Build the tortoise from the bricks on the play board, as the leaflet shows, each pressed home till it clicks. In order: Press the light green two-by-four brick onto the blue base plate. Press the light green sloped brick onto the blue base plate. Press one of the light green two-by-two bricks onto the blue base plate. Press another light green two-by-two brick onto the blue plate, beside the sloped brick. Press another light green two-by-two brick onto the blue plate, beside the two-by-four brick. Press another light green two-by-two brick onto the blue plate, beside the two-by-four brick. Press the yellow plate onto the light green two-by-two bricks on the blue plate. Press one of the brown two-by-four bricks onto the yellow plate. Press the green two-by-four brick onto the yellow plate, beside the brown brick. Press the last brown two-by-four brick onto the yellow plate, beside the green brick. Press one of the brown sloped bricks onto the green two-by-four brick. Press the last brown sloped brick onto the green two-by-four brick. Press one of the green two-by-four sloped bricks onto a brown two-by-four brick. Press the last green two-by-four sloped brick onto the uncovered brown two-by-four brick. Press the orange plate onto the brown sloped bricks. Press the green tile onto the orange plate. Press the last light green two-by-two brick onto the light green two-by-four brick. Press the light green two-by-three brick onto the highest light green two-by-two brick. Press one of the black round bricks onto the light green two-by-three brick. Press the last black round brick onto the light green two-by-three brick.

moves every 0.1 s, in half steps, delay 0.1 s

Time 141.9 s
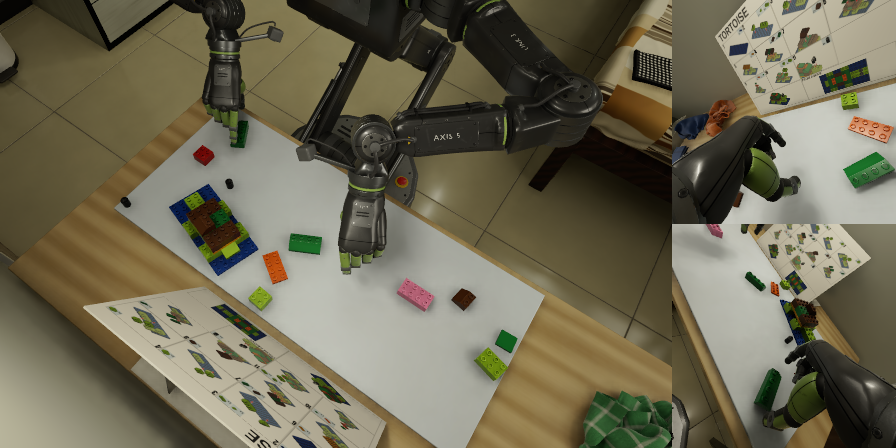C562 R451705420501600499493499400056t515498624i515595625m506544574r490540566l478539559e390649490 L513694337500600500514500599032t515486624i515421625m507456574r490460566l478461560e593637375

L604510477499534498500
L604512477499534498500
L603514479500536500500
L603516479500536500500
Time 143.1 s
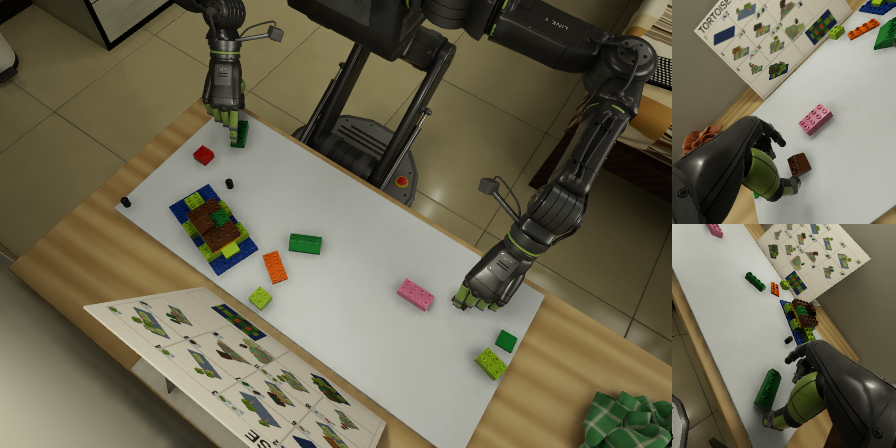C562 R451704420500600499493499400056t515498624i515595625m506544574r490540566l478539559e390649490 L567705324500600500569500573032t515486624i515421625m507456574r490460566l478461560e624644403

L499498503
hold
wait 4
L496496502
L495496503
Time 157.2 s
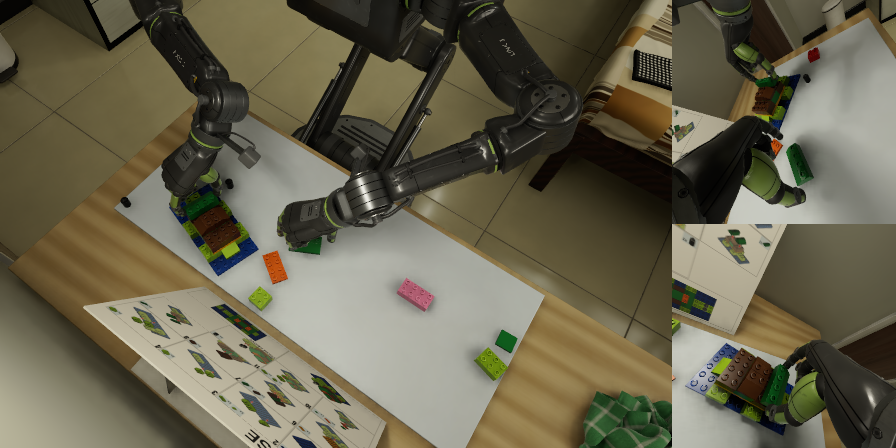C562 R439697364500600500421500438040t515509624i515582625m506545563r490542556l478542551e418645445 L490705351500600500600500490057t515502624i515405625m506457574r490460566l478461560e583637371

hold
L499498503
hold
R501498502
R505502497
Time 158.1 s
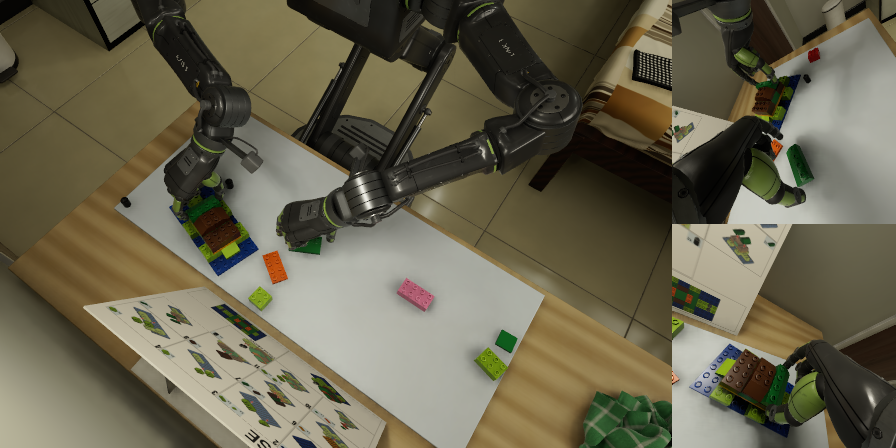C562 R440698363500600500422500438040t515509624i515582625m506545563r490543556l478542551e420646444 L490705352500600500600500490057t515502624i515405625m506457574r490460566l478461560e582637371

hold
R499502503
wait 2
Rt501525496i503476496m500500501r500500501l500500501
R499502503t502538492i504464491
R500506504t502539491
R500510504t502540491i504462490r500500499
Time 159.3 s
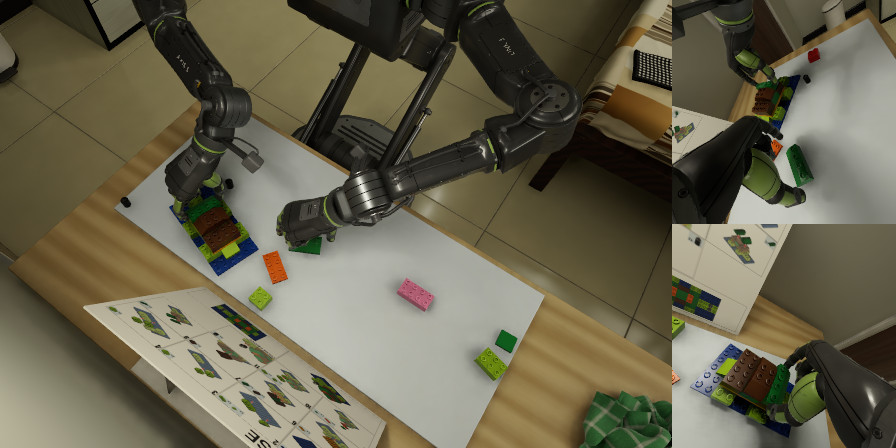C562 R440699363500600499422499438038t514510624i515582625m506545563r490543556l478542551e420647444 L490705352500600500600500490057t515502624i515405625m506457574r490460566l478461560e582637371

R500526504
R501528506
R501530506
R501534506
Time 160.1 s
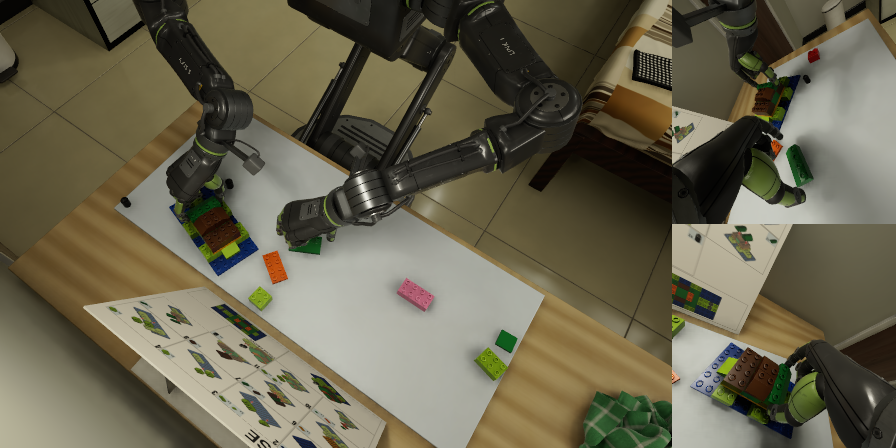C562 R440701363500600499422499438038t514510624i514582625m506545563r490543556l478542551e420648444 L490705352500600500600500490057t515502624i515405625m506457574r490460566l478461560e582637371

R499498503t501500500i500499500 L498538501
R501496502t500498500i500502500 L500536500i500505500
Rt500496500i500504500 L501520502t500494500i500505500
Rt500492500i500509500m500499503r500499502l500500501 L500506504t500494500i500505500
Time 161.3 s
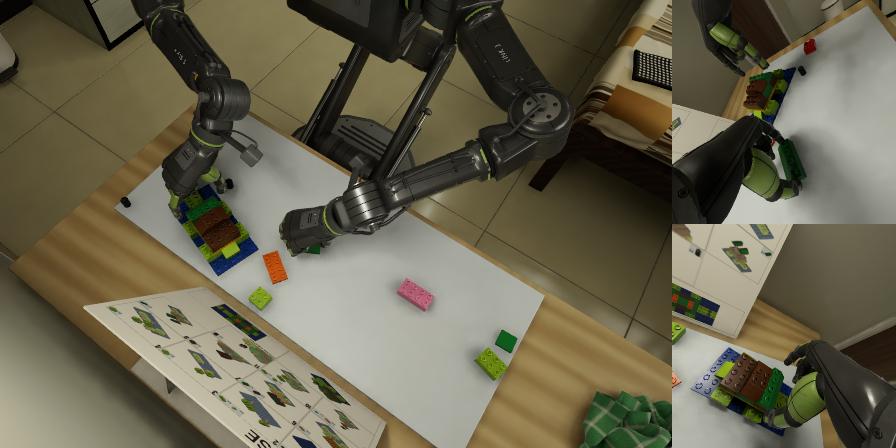C562 R440694363500600500422500438050t515502624i515591625m506543574r490541565l478539559e420643444 L490713352500600500600500490038t515489624i515415625m506457571r490460563l479460557e581641370

Lm500500497l501500498
Rt500506500i500493500 Lm500500497r500500497l500500498
R495494509500498500500t500512500i500487500 Lt500485499m500500497r500500497l500500498
R489490514500492500500i500487500 L499496503
R486486513500480500500t501510500i500494500 L488486503499498498500m500500497r500499497l500499498
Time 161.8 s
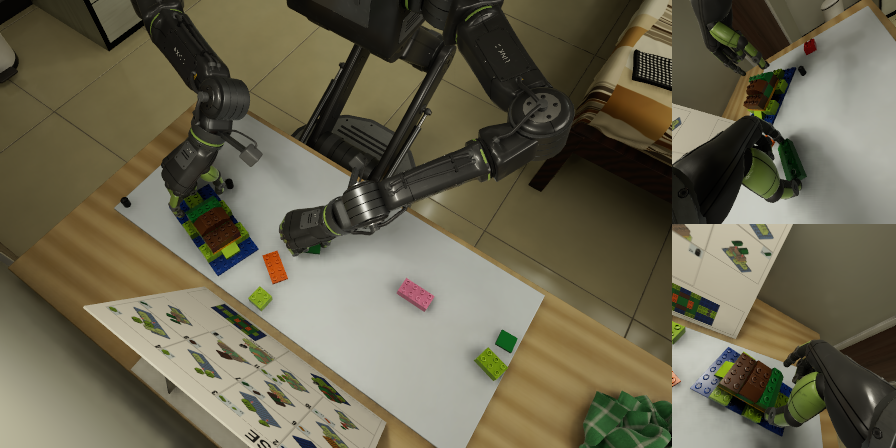C562 R440694363500600500422500437042t515507624i515585625m506543574r490540566l478539560e419643445 L490713352500600500600500490038t515489624i515416625m506457568r490460560l479460555e581641370

R484486514500468500500t501503500i500496500 L477474502499494498500
R485488516499458498500t500502500 L465466501500486500500
R487488515499454498500t500498500i500499500 L456462500498476501500m500499498r500499499l500499498
R486488513500454500500t500503500i500495500l500500499 L452462500498470501500
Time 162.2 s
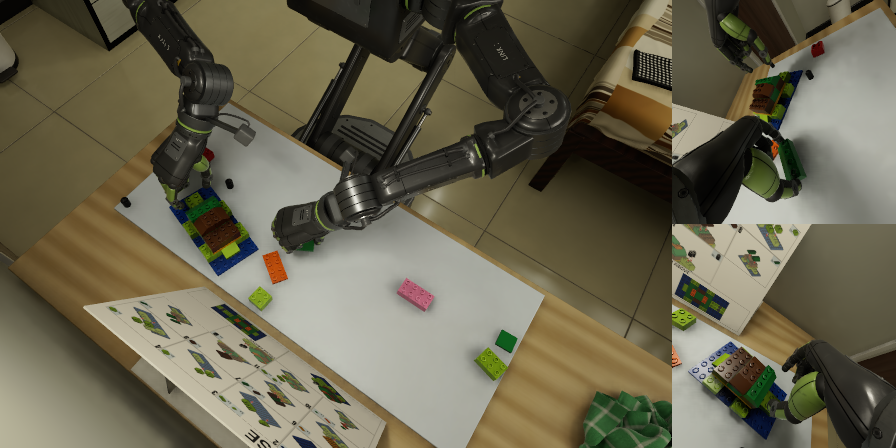C562 R437691366500600500438500421030t515515625i515577625m506543574r490540566l478539560e412643451 L485708351500600500600500496038t515489624i515416625m506457565r490459558l478459553e578638370

R486488513500452500500t500502500i500499500l501500500e467494537 L451462498500468500500
R487486515500452500500t500506499i500495499 L451466498500466500500t501485499m500499499r499499499
R487486515498452501500t500501500i500502500 L449466499500464500500
R487488515499452498500 L447470500500464500500e445462499
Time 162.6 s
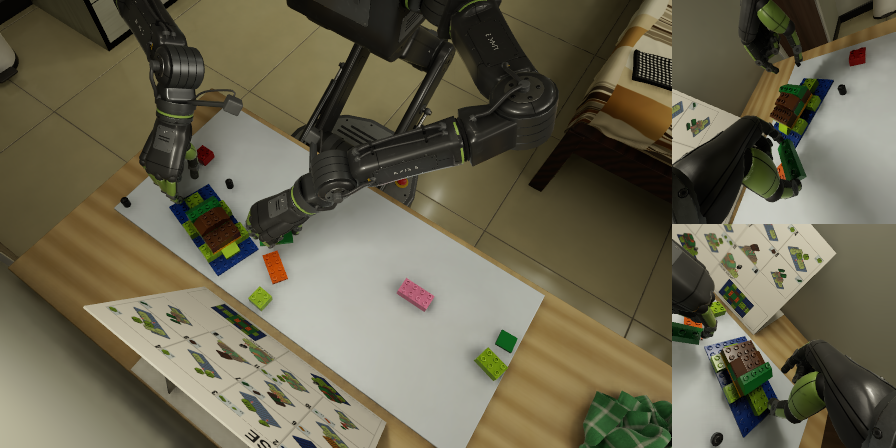C562 R434689368500600501466501406027t515517625i515574625m506543574r490540566l479539559e404642459 L476702351500600500599500516039t515489624i515416625m506455563r490459557l478459551e570630368

R484488514499454498500 L445470499498466501500
R484488514500454500500 L445472499498466501500
R487490515500452500500 L445478501500466500500
R487490515500456500500 L445488499500468500500
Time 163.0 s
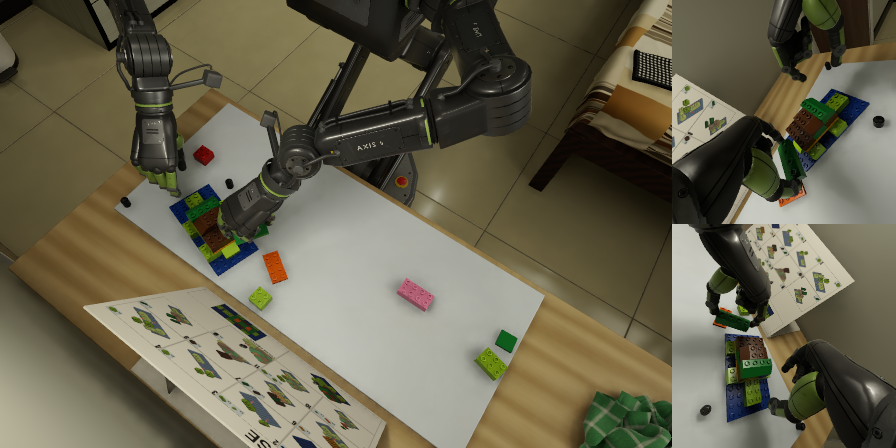C562 R431687371500600500505500400027t515518624i515576625m506543574r490540566l479539560e400643465 L463695350500600500590500543039t515489625i515416625m506455563r490458556l478459551e558623368

R487490515498462501500 L445498499500472500500
R487492515498470501500 L461512500500480500500
R488496512500478500500 L479520503498488501500
R493498508500488500500 L494516501
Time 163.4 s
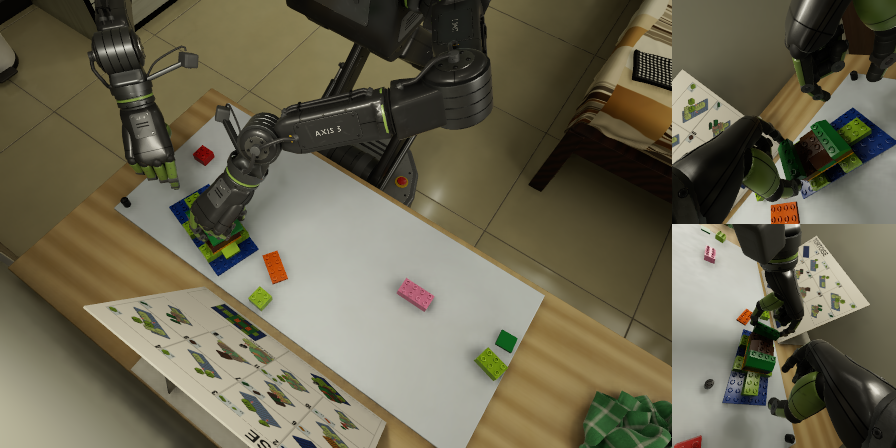C562 R428685374500600500533499406027t515518624i515576625m506543574r490540566l479539560e398645468 L452695350500600500580499561039t515489625i515416625m506455563r490458556l478459551e545623369

R500500504501496502500 L500508500
L503502501
hold
hold
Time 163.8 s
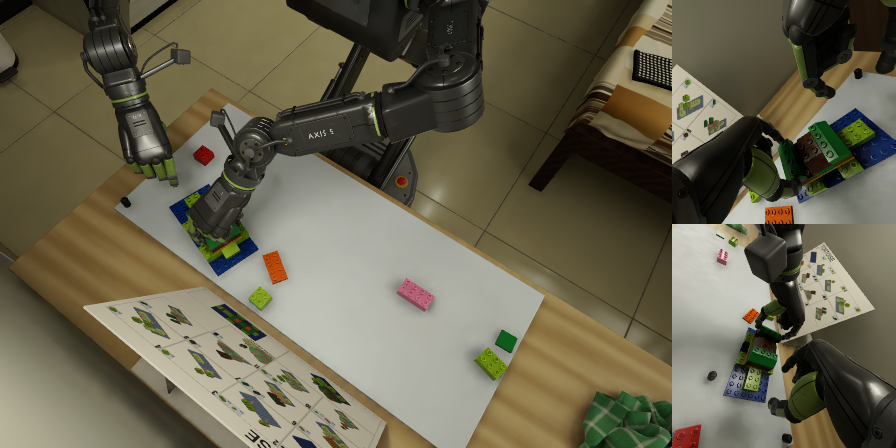C562 R427685375500600500538500408027t515518624i515576625m506543574r490540566l479539560e398646468 L451698350500600500578500562039t515489625i515416625m506455563r490458556l478459551e543624369

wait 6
R503498501 L503498501
Le496496502
hold
hold
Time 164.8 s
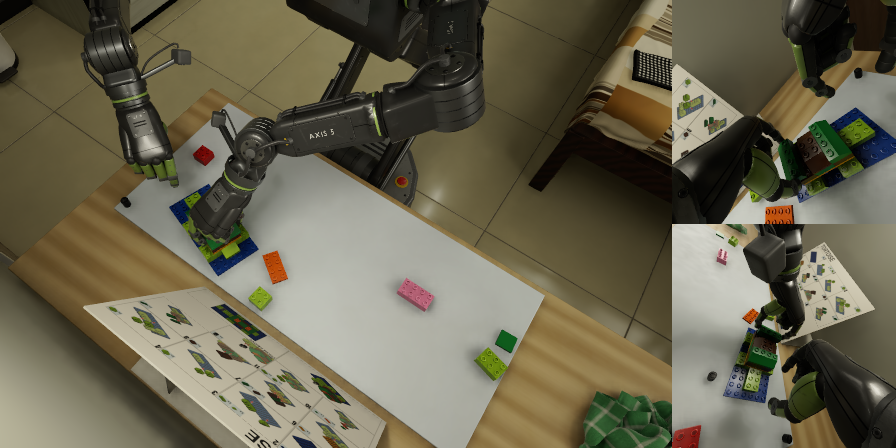C562 R427685374500600500538500408027t515518624i515576625m506543574r490540566l479539560e398646468 L451698350500600500578500562039t515489625i515416625m506455563r490458556l478459551e543623370

hold
L497502508500498500500
L493506514
L494508511500498500500
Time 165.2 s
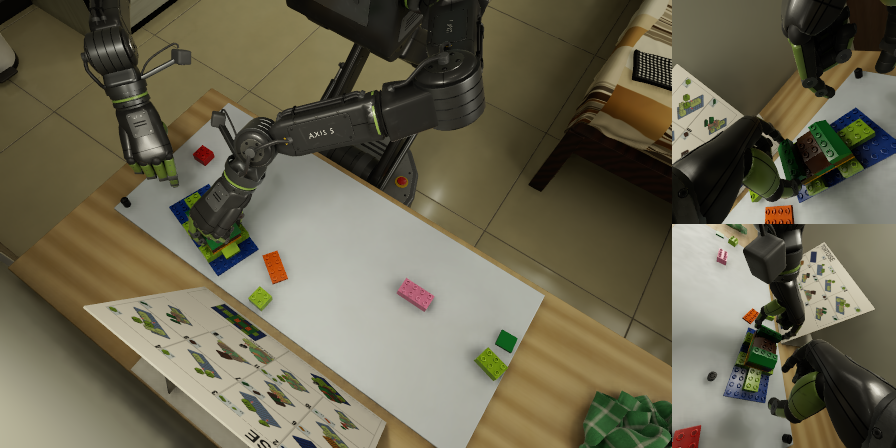C562 R427685374500600500538500408027t515518624i515576625m506543574r490540566l479539560e398646468 L451698350500600500578500563039t515489625i515416625m506455563r490458556l478459551e543623370

L498506505
hold
Lt502485498r500499499
hold
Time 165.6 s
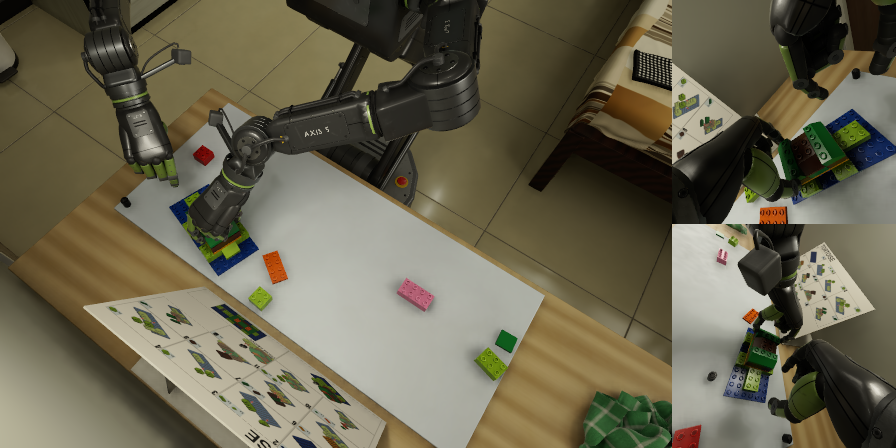C562 R427685374500600500538500408027t515518624i515576625m506543574r490540566l479539560e398646468 L450699351500600500577500563039t515489624i515416625m506455563r490457556l478458551e541624370

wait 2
Lt503476497i502525497m500500501r500500501l500500501
L503502501t504463492i504537492
L503506501t504462491i504538491
L503510503t504461490i504538490r500500499l501500500
L503512503m500500499
L503516503
L503520503502500499500
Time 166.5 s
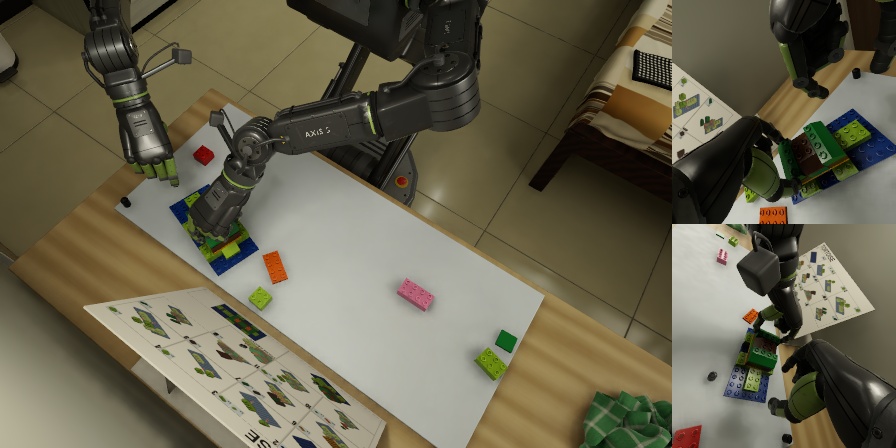C562 R427685375500600500538500408027t515518624i515576625m506543574r490540566l479539560e398646468 L450700351500600499577501563038t516488624i517416625m506455563r490457556l478458551e541624370

L503524503
L504526505
L504530505
L504530505
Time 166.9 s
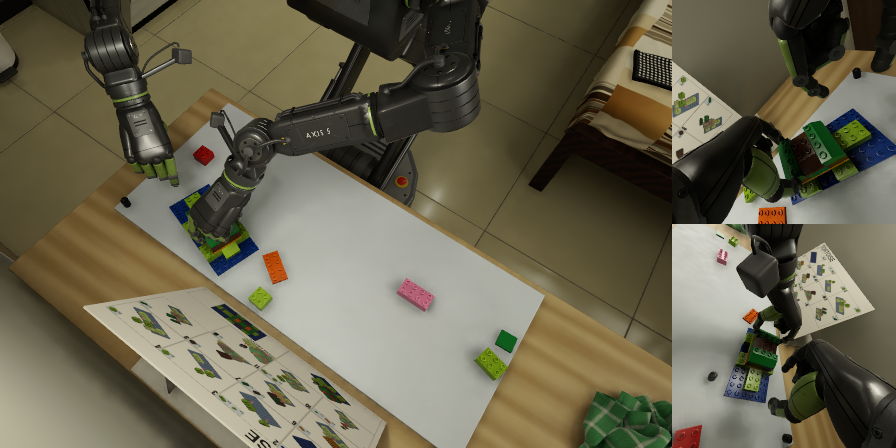C562 R427685375500600500538500408027t515518624i515576625m506543574r490540566l479539560e398646468 L450700351499600499577501564038t516488624i517417625m506455563r490457556l478458551e541625369

L505532506
hold
hold
hold
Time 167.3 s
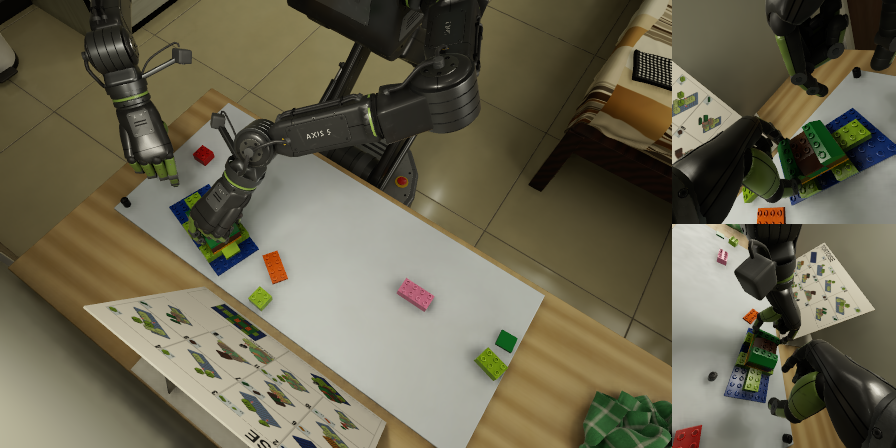C562 R427685375500600500538500408027t515518624i515576625m506543574r490540566l479539560e398646468 L450701351499600499577502564038t515488624i517417625m506455563r490457556l478458551e541626369

R500498500 L503512503t501480497i501520498
L501498502t500499500i500500501
L501496502t500502500i500498500e495492503
Lt500504500i500496500
R502496504500500500500 L502494504t500510500i500491500m500501503r500501502l500501501
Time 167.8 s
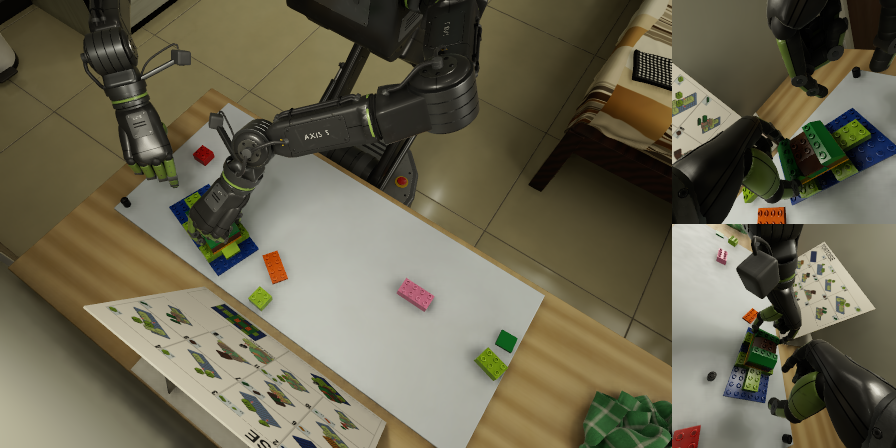C562 R427686374500600500538500408027t515518624i515576625m506543574r490540566l479539560e398646468 L449701351500600500577500564040t515490624i516415626m506455563r490457556l478458551e541625370

Lt500510500i499491500m500501506r500503503l500501504
L503490501t500505500i499497500r500502506l500501503
L503484501i499502500m500500506r500501504l501501505
L501472502t500498500m500500506r500500503l500500503
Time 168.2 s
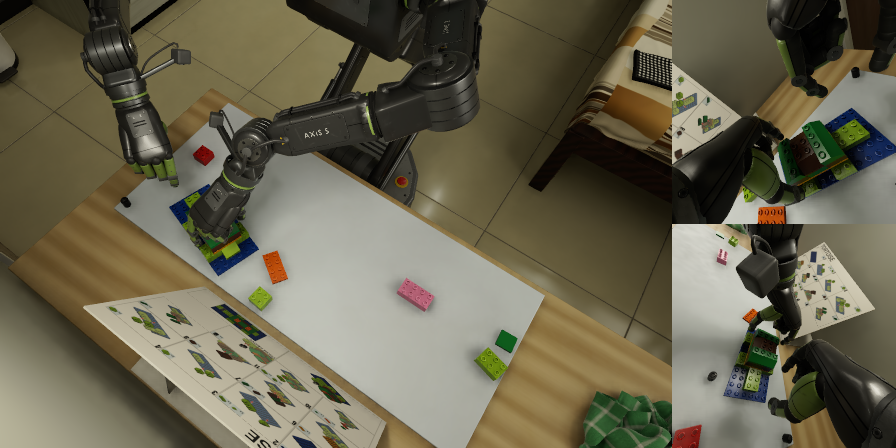C562 R427685375500600500538500408027t515518624i515576625m506543574r490540566l479539560e398646468 L450700351500600500577500563054t515500624i516406626m506456567r490460559l478460554e541624370

L501464502r500500502l500500503
L501474502r500500502l500500502
Lt500499500m500500502r500500502
Lr500500502
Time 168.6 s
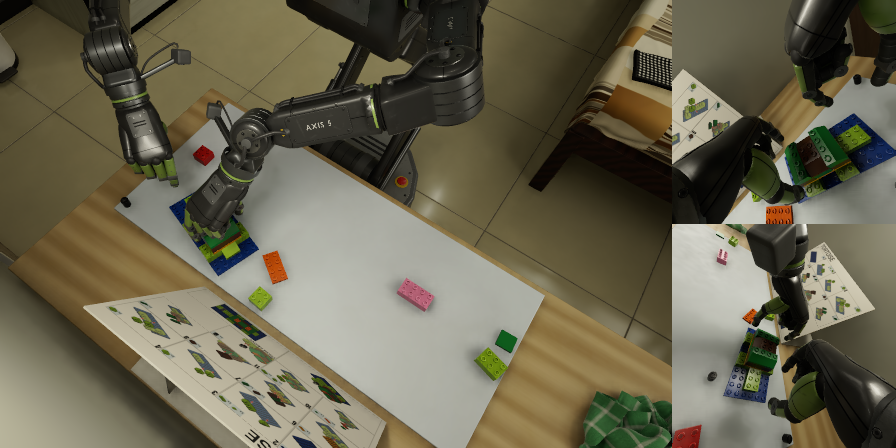C562 R427685374500600500538500408027t515518624i515576625m506543574r490540566l479539560e398646468 L450694351500600500577500564051t515498624i515409626m506456573r490460563l478460557e543621370

Lr500500502l501500501
Lr500500502
Ll501501501
Li500499500
Lt500503500i500496500
Lt500509500i500491499
Lt500513499i500488498
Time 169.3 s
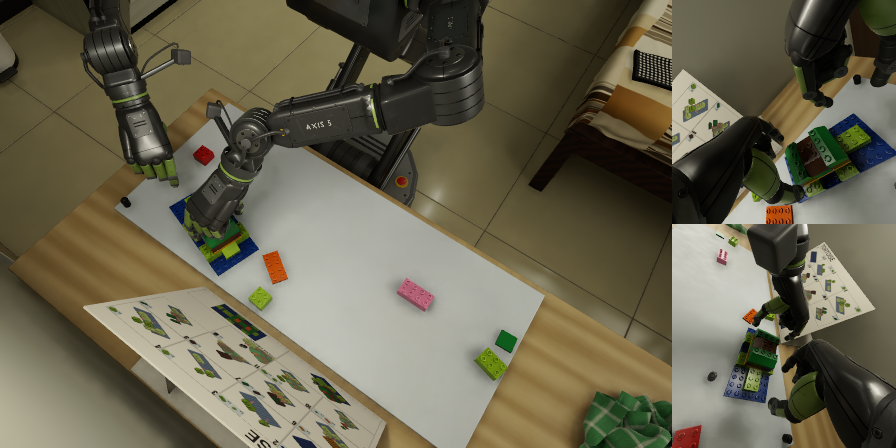C562 R427685374500600500538500408027t515518624i515576625m506543574r490540566l479539560e398646468 L450694351500600500577500564051t515498624i515408626m506456575r490460566l479461559e542621370

Lt500512499i500489498
hold
hold
hold
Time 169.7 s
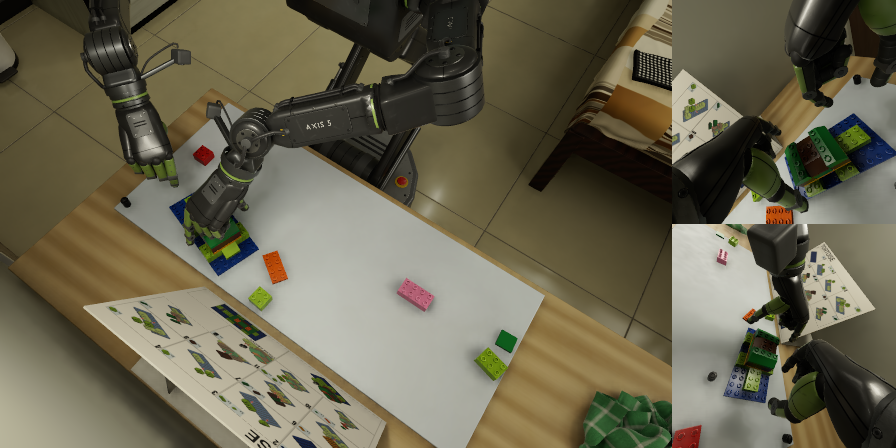C562 R427685374500600500538500408027t515518624i515576625m506543574r490540566l479539560e398646468 L450694351500600500577500564071t515511623i515395624m506456575r490460566l479461559e542621370

hold
R515502493 L516500497500498500500t500484501i500512502
R529506482 L535502490500492500500t500483500
R545508473e522496466 L559504480500480500500t500485498i500513501
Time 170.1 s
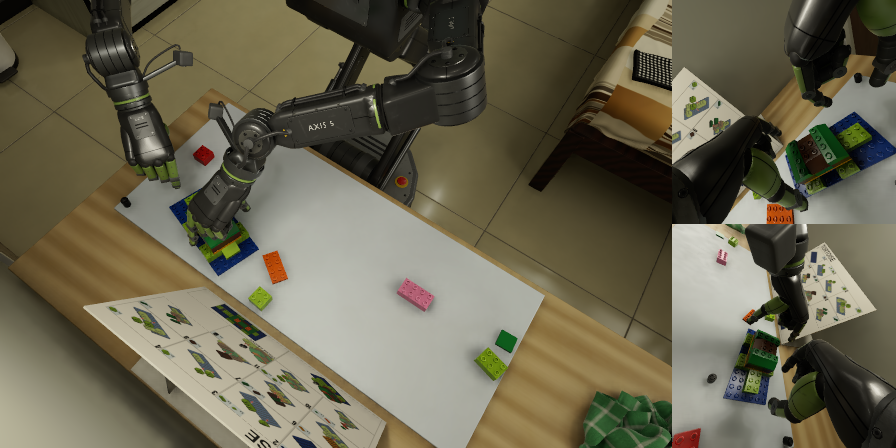C562 R429686373500600500538500408027t515518624i515576625m506543574r490540566l479539560e399646467 L452695351500600500576500565062t515505624i515400625m506456575r490460566l479461559e543622370

R553508467 L578506473500470500500t500490492i500512492e549492497
R554506464 L596508469500462500500t501488484i500511488e563494498
R554506464 L606508467500456500500i501512483e570500499
R554508464 L611510464500454500500t500496491i500503492e572514500
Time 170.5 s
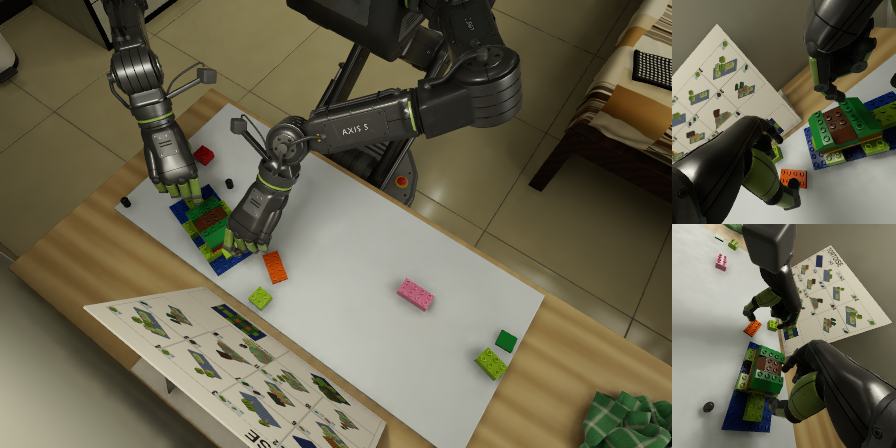C562 R440688366500600501538501408027t515518624i515576625m506543574r490540566l479539560e404645459 L470697344500600500558500581036t516487613i515417617m506456575r490460566l479461559e555620369

R554506464 L609508463500456500500t500498496i501503493e575526501
R552506465 L611510464499456498500t500498499i500501500m500500499
R552506465 L609510465499456498500t500494499i500506499m500500497r500499498l500500498
R553508467 L609510465499456498500t500498499i500502499m500501500r500499500l500500499
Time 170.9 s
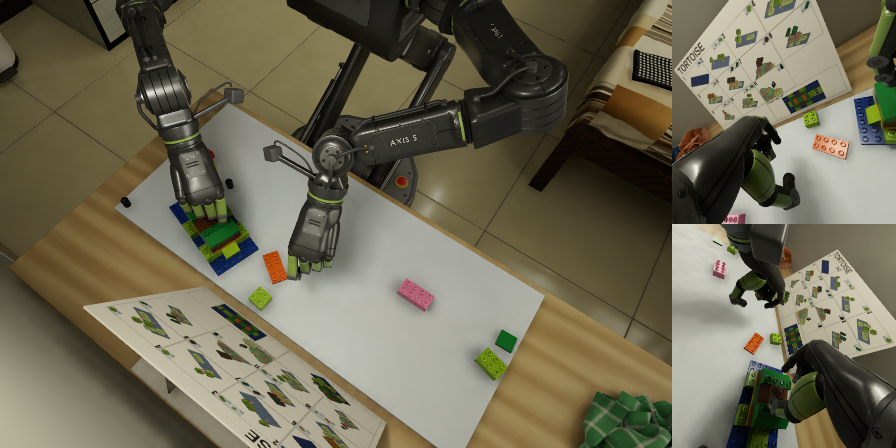C562 R451690357500600501538501408027t515518624i515576625m506543574r490540566l479539560e413645450 L494699336500600500528500596030t516484607i516422609m506456574r490460566l479461559e572625370

R551508468 L609510465499454498500t500501500i500500498l500500501e564530515
R551510468 L609510465500454500500r500500501l500500501e558528517
R551512468 L609510465500456500500
R550514466 L607508464499456498500
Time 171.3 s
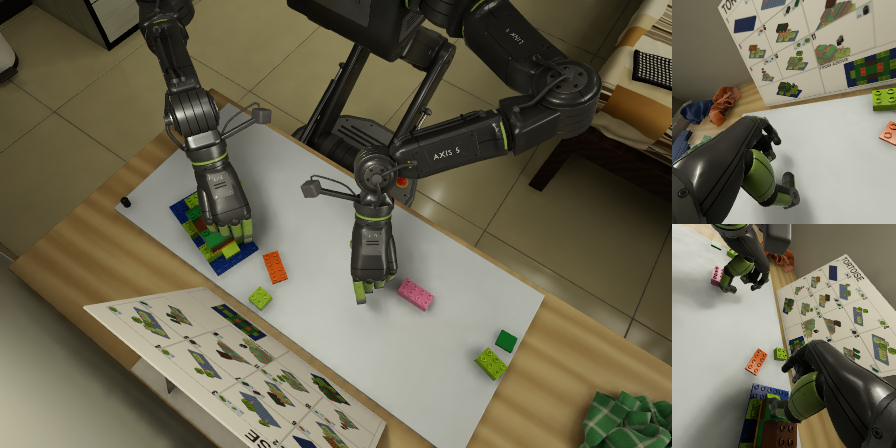C562 R463693349500600501538501408027t515518624i515576625m506543574r490540566l479539560e424646442 L518702327499600500494500600028t516483607i516423607m506457574r490459566l479461559e587630373

R549518467 L608508466501456497500
R546526470 L609508465500456500500
R539532475 L609510465500454500500e533510518
R526532486 L609510465499454498500e524514513
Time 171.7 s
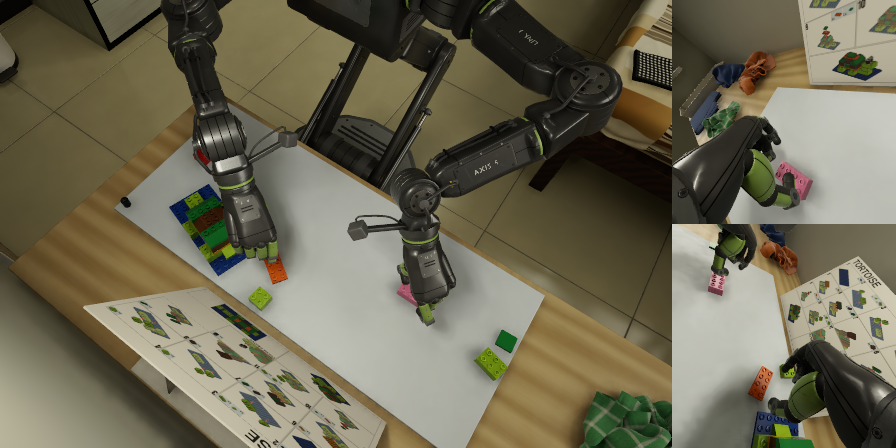C562 R474698341500600501538501408027t515518624i515576625m506543574r490540566l479539560e437649435 L543704319499600500461500592029t516483607i516423607m506457574r490459566l479461559e597634378

R513528494 L608508466499456498500e525516515
R502520499 L608510466499456498500
R501508502 L605510465500456500500
L598510468500460500500
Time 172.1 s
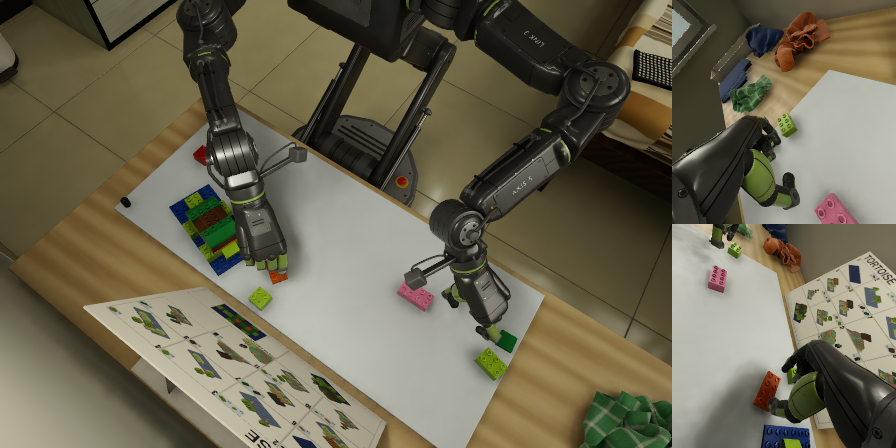C562 R476704339500600500538500408027t515518624i515576625m506543574r490540566l479539560e443652433 L567707310500600500432500573029t516484607i516423607m506457574r490459566l479461559e603637381

L587510473499464498500
L563508480499472498500
L541506488499480498500
L518502496
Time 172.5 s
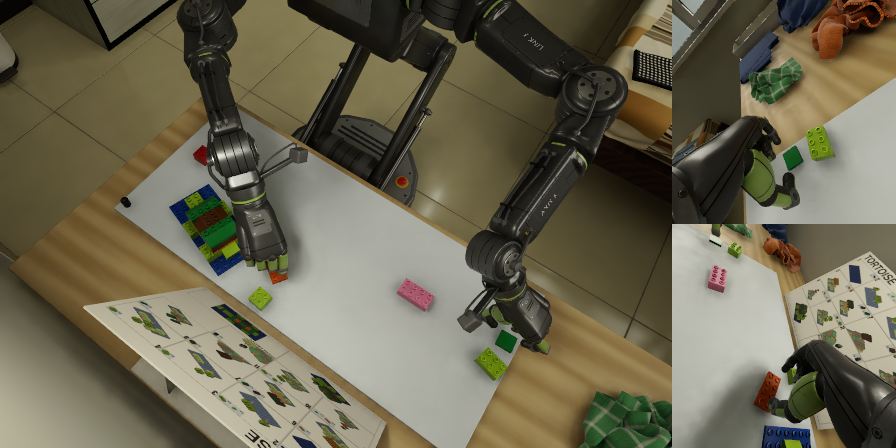C562 R476704339500600500538500408027t515518624i515576625m506543574r490540566l479539560e443652433 L584710304500600500416500555029t516484607i516423607m506457574r490459566l479461559e603639381

hold
hold
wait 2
R497496503
hold
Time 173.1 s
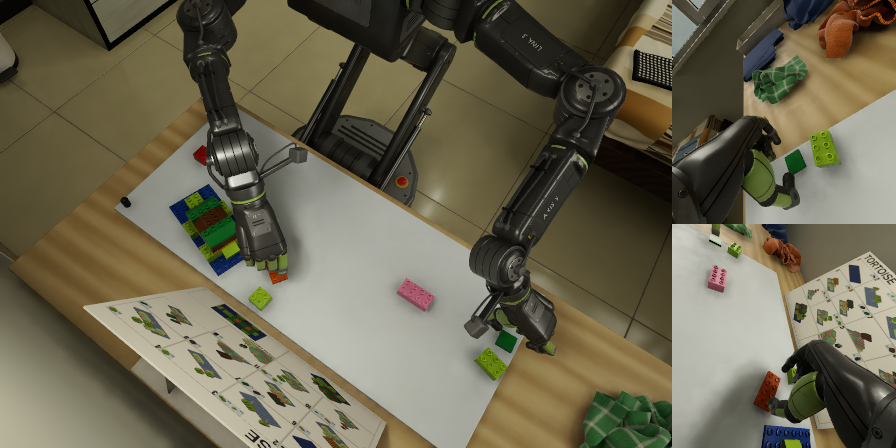C562 R476704339500600500538500408027t515518624i515576625m506543574r490540566l479539560e443652433 L585710304501600500415500553029t516484607i516423607m506457574r490459566l479461559e602639381

hold
R500498504
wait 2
R500518504500498500500 L499496503
R498536505
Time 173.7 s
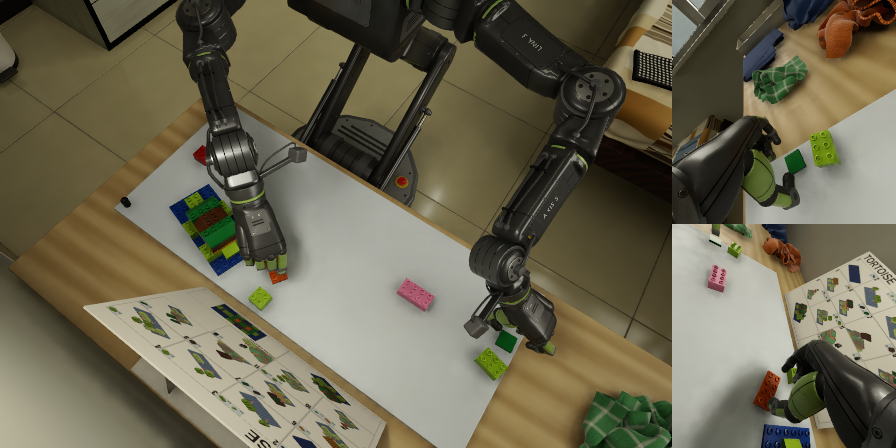C562 R476704339500600500538500408027t515518624i515576625m506543574r490540566l479539560e443652433 L585710304501600500415500553029t516484607i516423607m506457574r490459566l479461559e602639381

R500538504
R499526503
R500514504
hold
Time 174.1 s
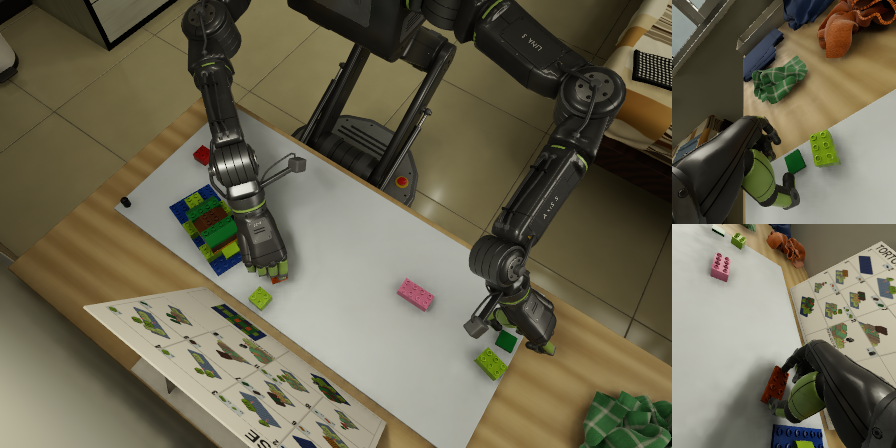C562 R476712340500600500539500408027t515518624i515576625m506543574r490540566l479539560e444656434 L585710304501600500415500553029t516484607i516423607m506457574r490459566l479461559e602639381

hold
hold
Rt500505500i500495500
L499498503500498500500
Rt500505500
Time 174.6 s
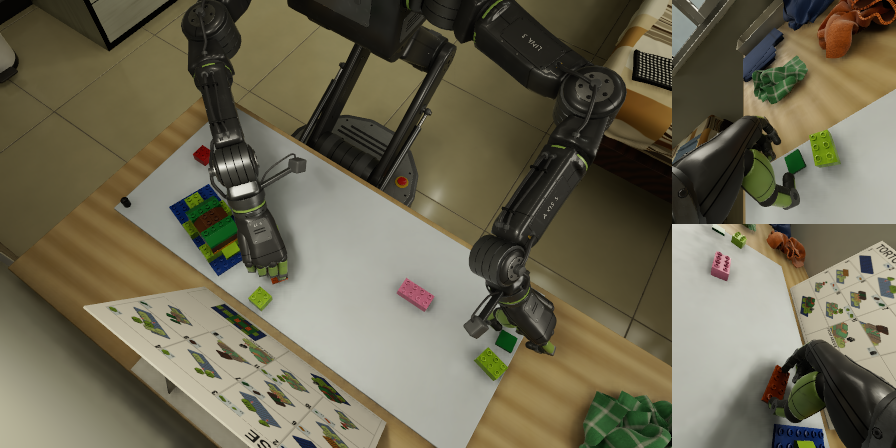C562 R476712340500600500539500408025t515519625i515575625m506543574r490540566l479539560e444657434 L585710304501600500415500553029t516484607i516423607m506457574r490459566l479461559e602639381

Rt500505500i500501500 L499496503
Ri500501500
Rt500505500
Rt500505500
Rt500501500i500499500
R501498502t501506498i501493499r500500499l500500499
Rt501511497i501488498m500500497r500500497l500500498
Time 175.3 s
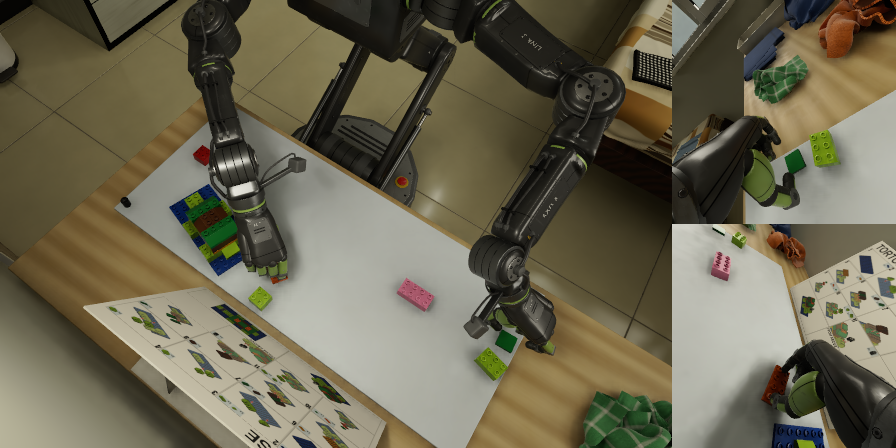C562 R476712340500600500539500408020t515525625i515575625m506543574r490540566l479539560e444657434 L585710304501600500415500552029t516484607i516423607m506457574r490459566l479461559e602639381

Rt502515496i502485497l501500497
Rt501515496m500500497r500500497
Rt501511498i501490499m500500497r500500497l501501497
Rt501507499i501494499m500500497
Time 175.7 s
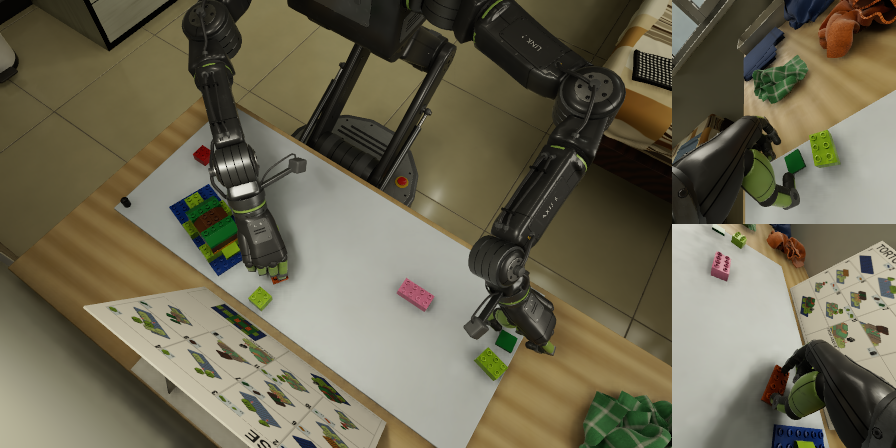C562 R476712340500600500539500408019t515525624i515574625m506543571r490540563l479539557e445657434 L585710304501600500415500552029t516484607i516423607m506457574r490459566l479461559e602639381

Rm500500497r500500497l500500498
Rm500500497r500500497l500500498
Rm500500497r500501498l500501498
hold
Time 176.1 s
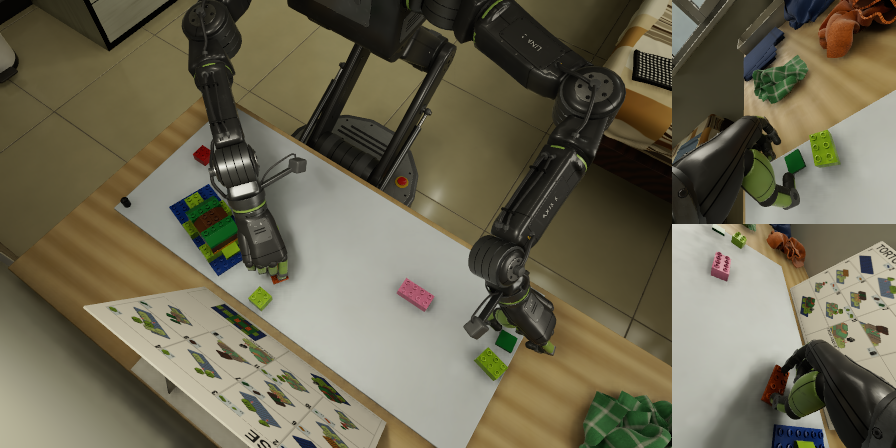C562 R476712340500600500539500408019t515525625i515574625m506544568r490540560l479539555e445657434 L585710304501600500415500552029t516484607i516423607m506457574r490459566l479461559e602639381

hold
hold
R499482503
R496462506499498498500e489478501
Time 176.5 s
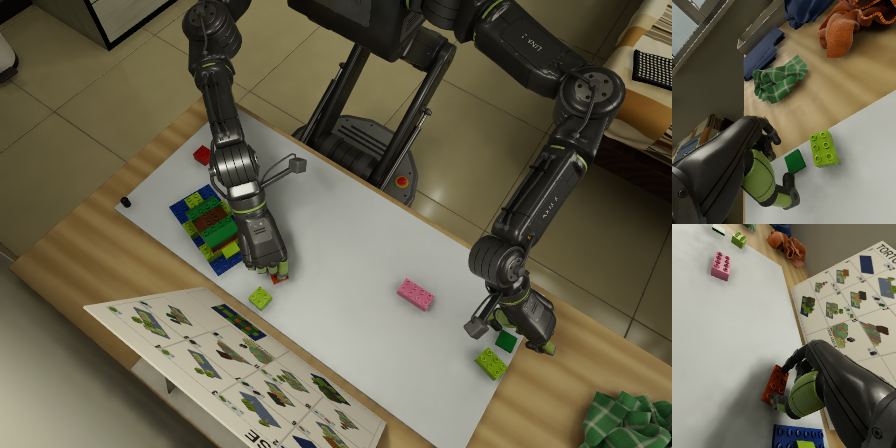C562 R476712340500600500539500408019t515525625i515574625m506544565r490541559l479540553e445657434 L585710304501600500415500552029t516484607i516423607m506457574r490459566l479461559e602639381

R485440511497492499500e474468501
R472426520500488500500
R454422530500484500500
R438428537500482500500t500507498i500493499m500501500r499501499l500501500e437458527
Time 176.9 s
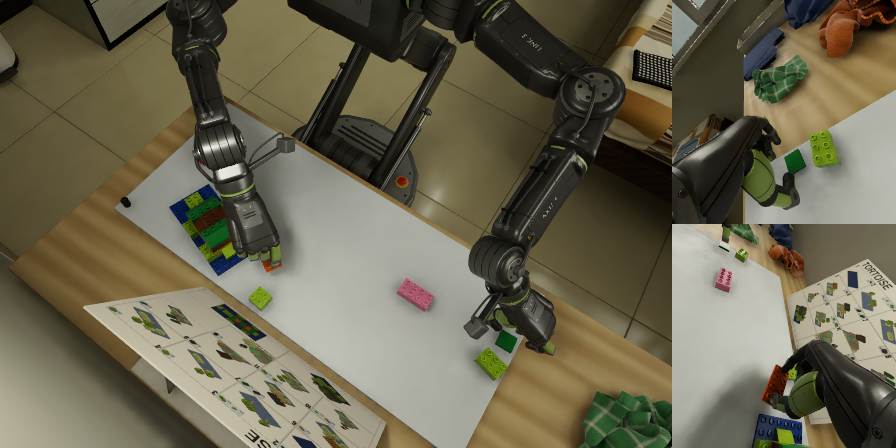C562 R473701341500600500544500410019t515525625i515574625m506544565r490541559l479540553e439651435 L585710304501600500415500552029t516484607i516423607m506457574r490459566l479461559e602639381

R422446547500482500500e431468532
R416462552500482500500t501509498i501491499m500501499l500501499e432484538
R418482551501484497500t501510498i502490499m500501498r500501498
R426498545502486499500t501512497i502488498l500500499
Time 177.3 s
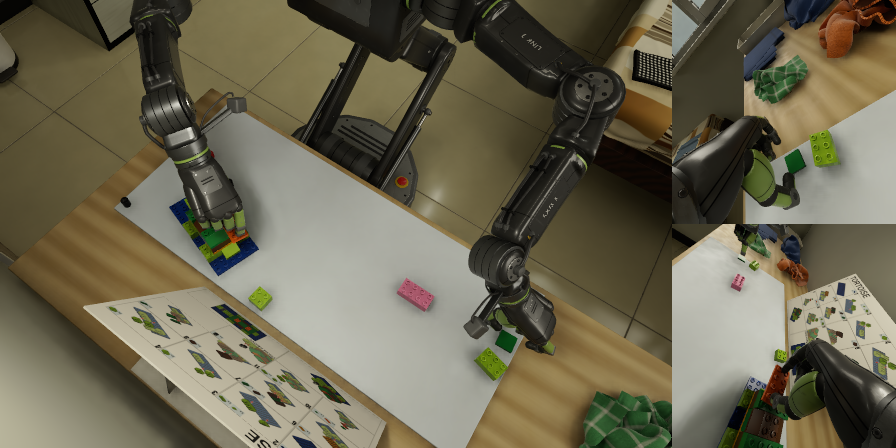C562 R455688352500600499557500418020t515525624i515574625m506545565r490542558l478542552e423645442 L585710304501600500415500552029t516484607i516423607m506457574r490459566l479461559e602639381

R449512532500490500500t501513497i501487497l500500499
R471516518500494500500t500509498i500491498m500500499
R488512508t500506499i500494499
R495508504m500499501r500500501l501500501
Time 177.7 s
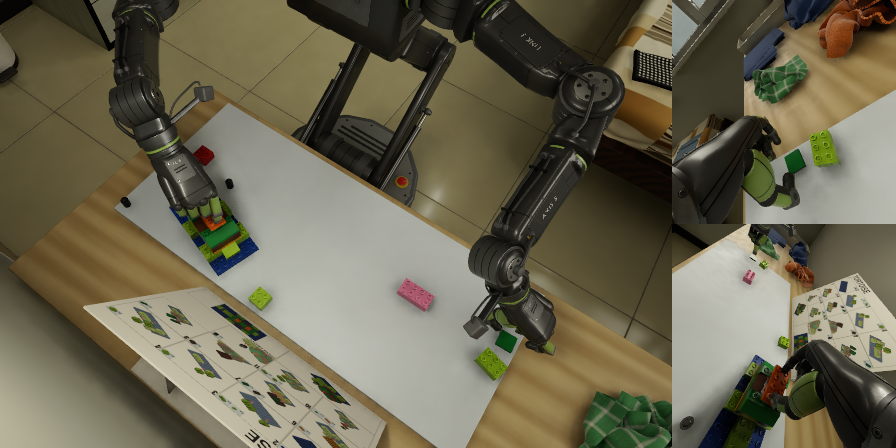C562 R445691357500600499562499422020t515525624i515574625m506545563r490543556l478542551e415647448 L585710304501600500415500552029t516484607i516423607m506457574r490459566l479461559e602639381

hold
hold
hold
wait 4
R500502504500498500500
